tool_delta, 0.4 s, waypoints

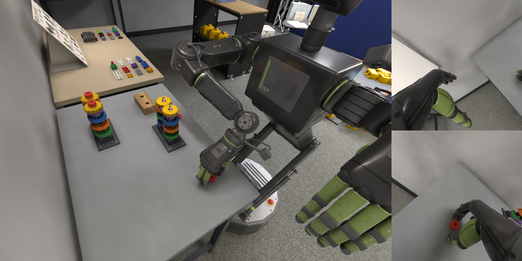R 96 549 324, 0 100 0, -84 0 -54, 42, tips 15 18 124, 24 74 125, 6 75 125, -10 40 66, -22 39 59. L 222 256 120, 0 100 0, 85 0 53, 96, tips 15 12 123, 21 -106 124, 4 -106 125, -13 -107 122, -28 -104 102. Base. Camera 565, 5 71 70, 100 -7 0

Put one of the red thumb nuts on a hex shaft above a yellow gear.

R500500500500500500489t500505500i500495500m500495500r500500499l500500499 L500500500 B500500500
